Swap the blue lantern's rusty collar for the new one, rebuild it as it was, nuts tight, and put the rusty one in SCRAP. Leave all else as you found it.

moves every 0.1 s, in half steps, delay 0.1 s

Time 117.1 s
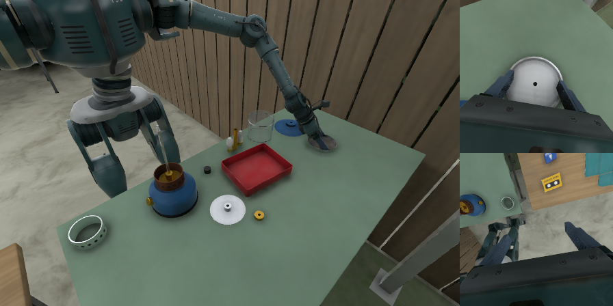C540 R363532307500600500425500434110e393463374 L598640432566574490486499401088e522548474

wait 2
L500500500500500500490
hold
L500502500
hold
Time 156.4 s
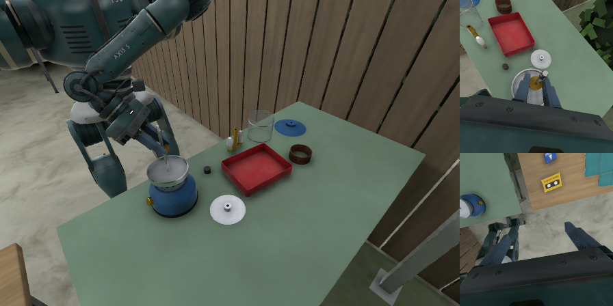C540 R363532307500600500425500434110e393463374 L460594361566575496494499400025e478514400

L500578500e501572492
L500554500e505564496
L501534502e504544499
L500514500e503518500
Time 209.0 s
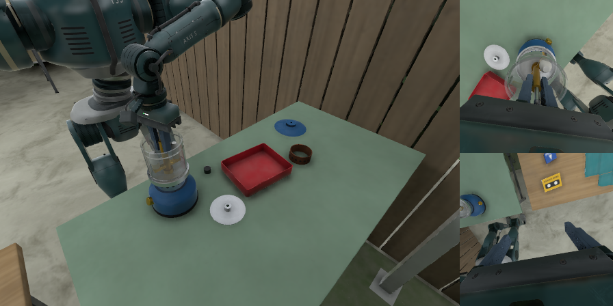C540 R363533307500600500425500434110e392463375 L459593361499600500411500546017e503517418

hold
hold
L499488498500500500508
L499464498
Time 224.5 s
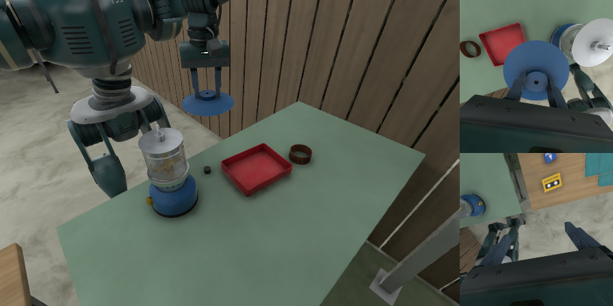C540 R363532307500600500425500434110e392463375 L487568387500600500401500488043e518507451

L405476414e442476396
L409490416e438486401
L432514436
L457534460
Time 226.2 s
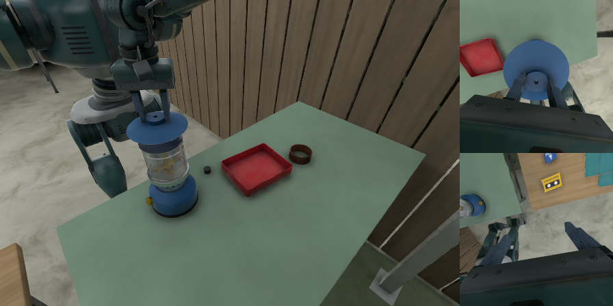C540 R363533307500600500425500434110e392463375 L459570361499600500401499488043e502506422

L500510500
L500508500
L500508500
L500510500
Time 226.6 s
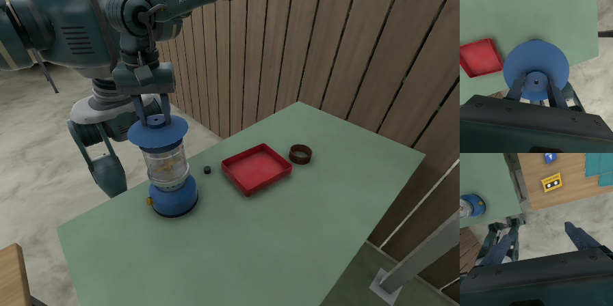C540 R363533307500600500425500434110e392463375 L458572361499600499401499488043e502507421

L500510500
L501510502
L500510500
L500510500
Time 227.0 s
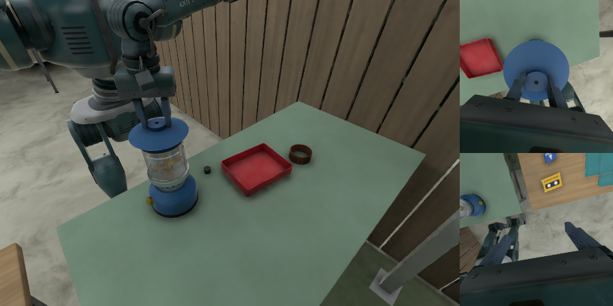C540 R363533307500600500425500434110e392463375 L458574361499600499401499488043e503508421

L500508500
L500508500
L500508500
L500510500
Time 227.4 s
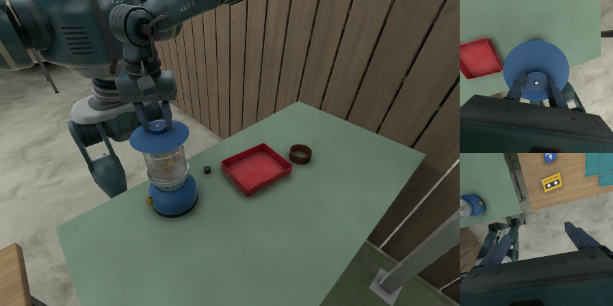C540 R363533307500600500425500434110e392463375 L459577361499600499401499488043e503509421

L500510500
L500510500
hold
hold
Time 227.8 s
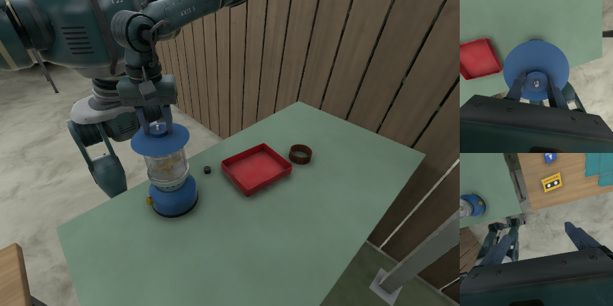C540 R363533307500600500425500434110e392463375 L459579361499600499401499488043e503510420

hold
L500500500502500499510
hold
hold
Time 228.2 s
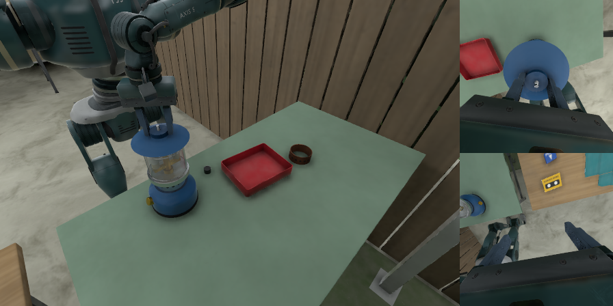C540 R363532307500600500425500434110e392463375 L459579361500600500401500488049e503511420

hold
L500486500500500500507
L500462500e498478507
L508446511500492500490e504466522
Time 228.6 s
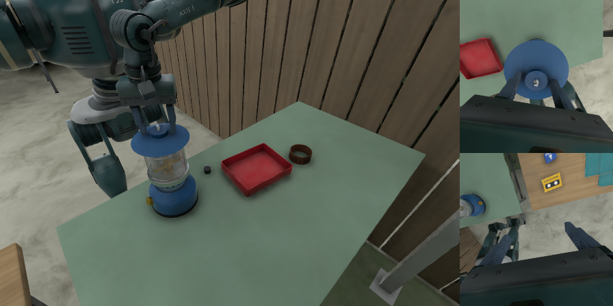C540 R363533307500600500425500434110e392463375 L459578361500600500401500488060e503510420

L524446532500478500500e519466541
L545458559500460500500e535470566
L561472581500440500500e547474592
L569496591500426500500e549486601
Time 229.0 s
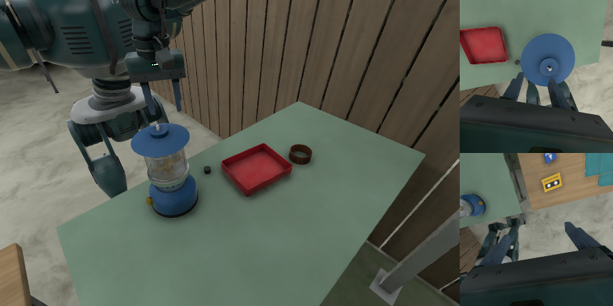C540 R363533307500600500425500434110e392463375 L463568367500600500404500473050e506503428

L565522586500420500500e542500596
L557554575501420502500e535514579
L544582562501422502500
L531596542502430499500
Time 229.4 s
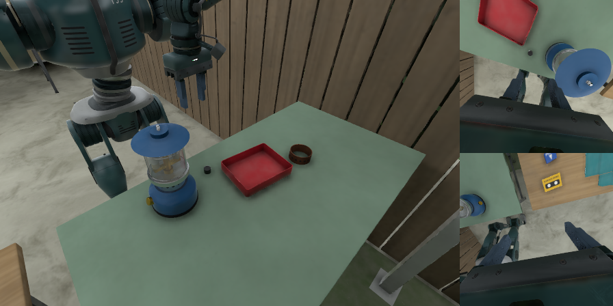C540 R363532307500600500425500434110e392463375 L478574387499600499439499421050e515503448

L517598522502446499500
L507594510500464500500
L502590503500484500500e506536481
L500596500500496500500
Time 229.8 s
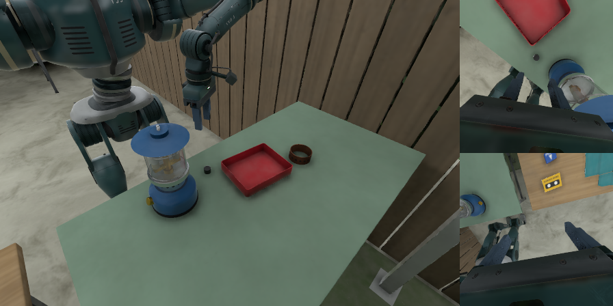C540 R363533307500600500425500434110e392463375 L481595391499600500470500405050e519511451

L500612500
L500624500
L500622500
Re502500499 L500602500e498576484
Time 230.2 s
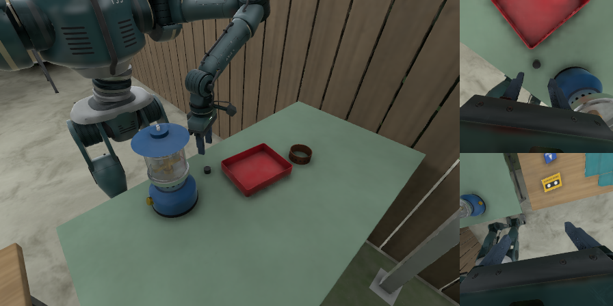C540 R363533307500600500425500434110e392463375 L481616391499600500470500404050e519523444

L500570500e497558492
L500538500
hold
hold
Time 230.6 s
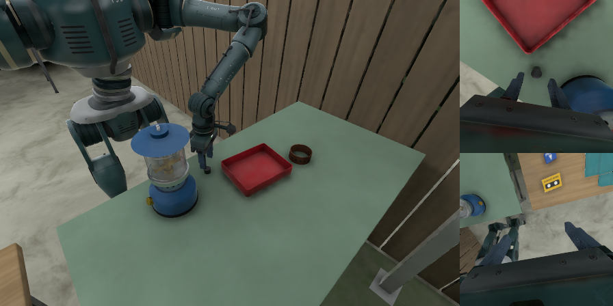C540 R363532307500600500425500434110e392463374 L482632391500600500470500405050e518535441

hold
hold
L500522500
L502544499
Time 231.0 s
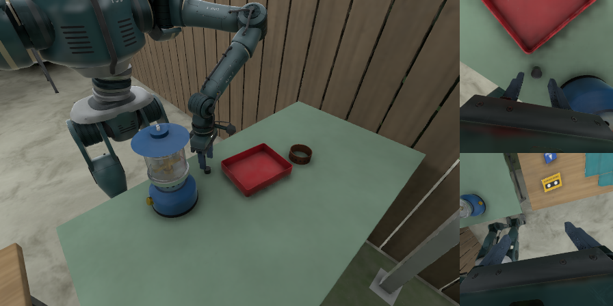C540 R363533307500600500425500434110e392463374 L482632391500600500470500405050e518535441

L500550500
L500538500499500498469
L500522500
hold
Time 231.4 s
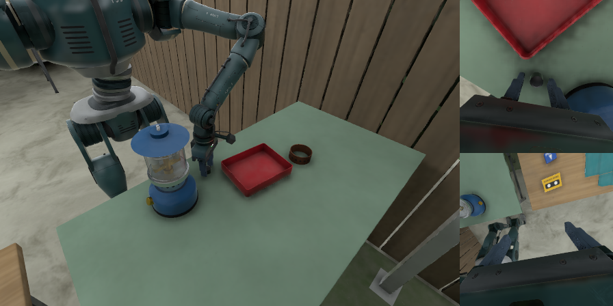C540 R363533307500600500425500434110e392463374 L482641391500600500470500405047e517541440

hold
hold
hold
L500498500
L500486500500500500493
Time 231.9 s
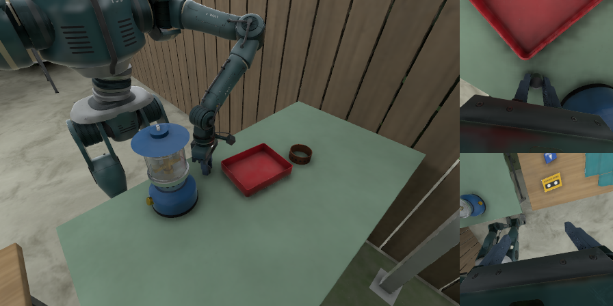C540 R363533307500600500425500434110e392463374 L482642391500600500470500404025e517542439

L500466500500500500504
L500432500e511456514
L500400500e513432518
L500378500e511422524
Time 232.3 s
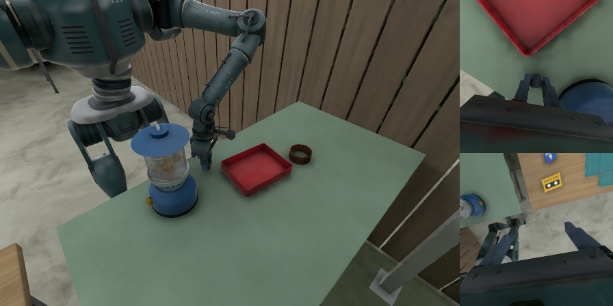C540 R363533307500600500425500434110e392463374 L482635391500600499470499404025e518537441

L500372500e508426531
L500374500e504432532
L498384501501498502500e500440530
L498390497501492502500e496446521
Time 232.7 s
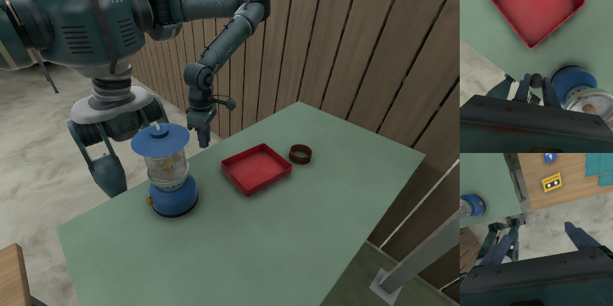C540 R363533307500600500425500434110e392463374 L482611391500600499470499405025e520522447

L493398490501486502500e492446513
L483394478502474499500
L470390460502466499500
L454400439500460500500
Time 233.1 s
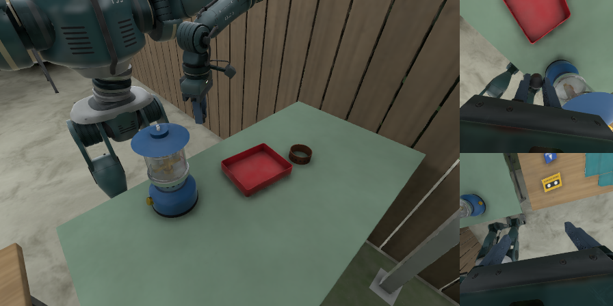C540 R363533307500600500425500434110e392463374 L480585389500600499481499402025e518510450

L441418422500456500500
L431444409500458500500e442464406
L428468404500462500500e435474404
L440500420498472501500e444494419
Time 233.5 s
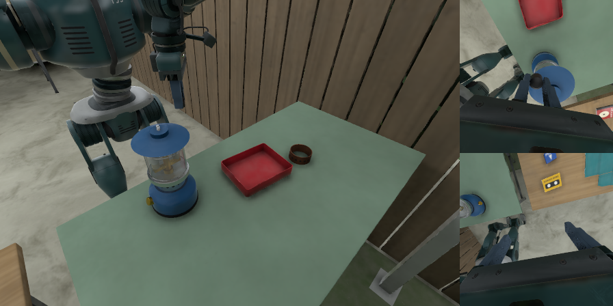C540 R363532307500600500425499434110e392463375 L468567374500600500511500401025e509500435

L458522441498482501500e461508442
L480530470
L496524491
L500514500
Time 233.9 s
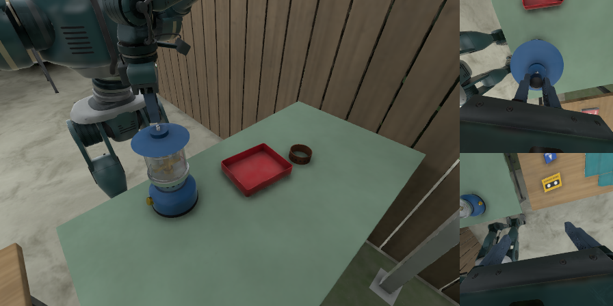C540 R363532307500600500425500434110e392463374 L458569361499600501525501403025e500500422

hold
hold
hold
L501502502499498498500
L501504502
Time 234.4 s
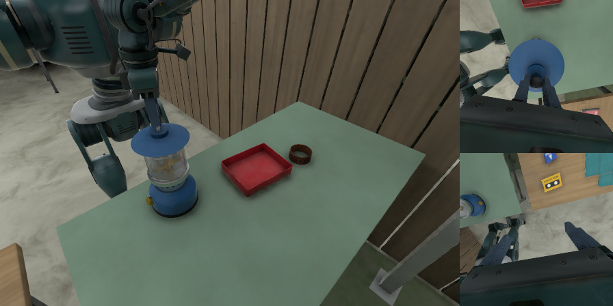C540 R363533307500600500425500434110e392463374 L458571361499600500525500403025e500501422

L503506500
L502508499
L500510500
L498512501
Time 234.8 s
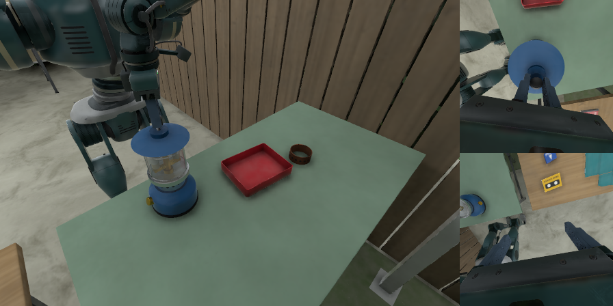C540 R363533307500600500425500434110e392463374 L459572361500600499526499404025e500502422

L500512500
L500510500
L500508500
hold
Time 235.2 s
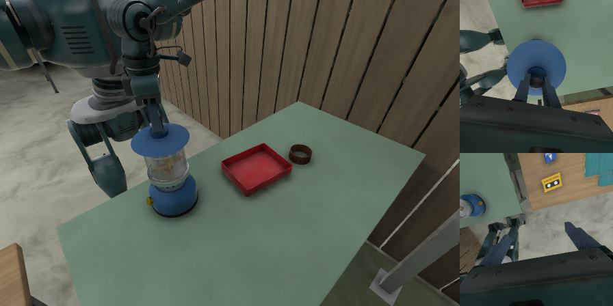C540 R363533307500600500425500434110e392463374 L459575361500600499526499404025e500503421

hold
hold
L502502499500540500500
L502502499500582500500
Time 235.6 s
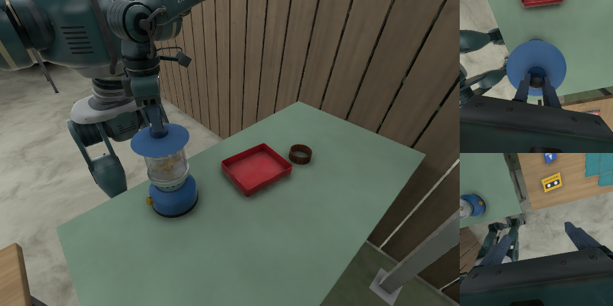C540 R363533307500600500425500434110e392463374 L458575361500600499526499403025e500503421

L500502500500604500500e507518500
L500502500500612500500
L500502500500614500500
L500502500500616500500e508518501
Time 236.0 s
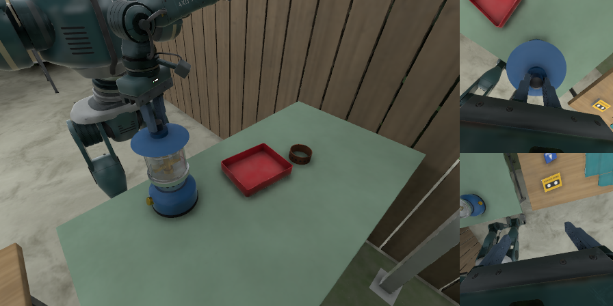C540 R363533307500600500425500434110e392463374 L458575361500600499451499413025e502507421

L500502500500616500500
L500502500500616500500
L501502502500616500500e507520500
L501502502500616500500
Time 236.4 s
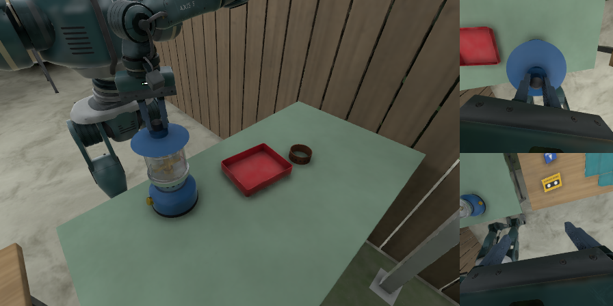C540 R363532307500600500425500434110e392463374 L458575361500600499402499478025e504511421

L501502502500616500500
L501502502500616500500e503512500
L503502500500616500500
L503502500500616500500
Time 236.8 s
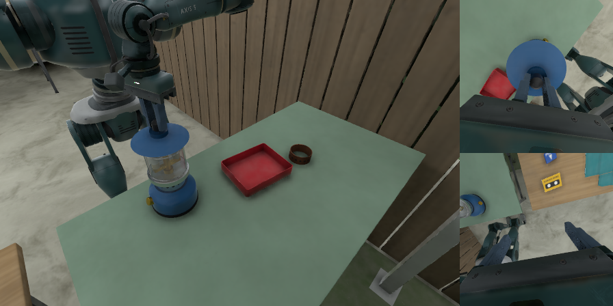C540 R363533307500600500425500434110e392463374 L458575361499600499419500559025e504514421

L503502500500614500500
L503502500502616499500e500510497
L503502500502616499500
L503502500500614500500
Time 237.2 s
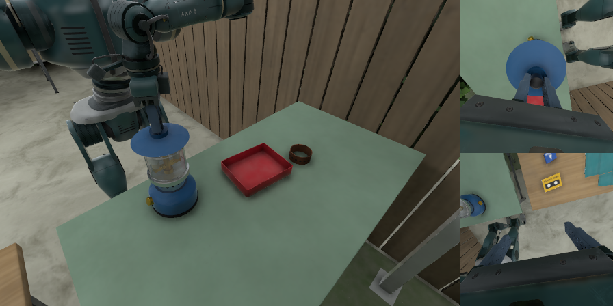C540 R363532307500600500425500434110e392463375 L458575361499600500480500598025e505518420

L503502500500614500500e502512499
L503502500502614499500
L503502500500616500500e498504497
L503502500500614500500
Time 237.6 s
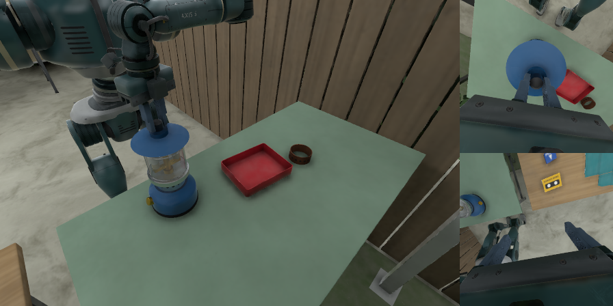C540 R363533307500600500425500434110e392463374 L458575361500600500567500574025e505520420

L503502500500608500500
L502502499500596500500
L502502499500560500500
hold
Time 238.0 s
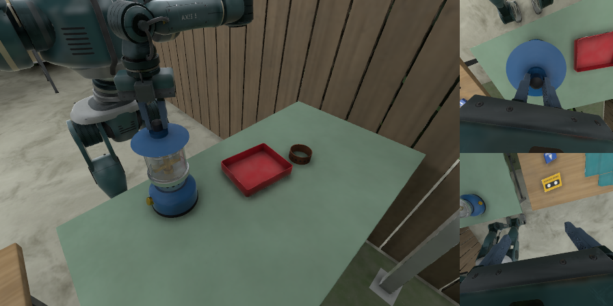C540 R363532307500600500425500434110e392464375 L458575361500600500599500511025e505522420

hold
hold
L502502499500500500517
hold
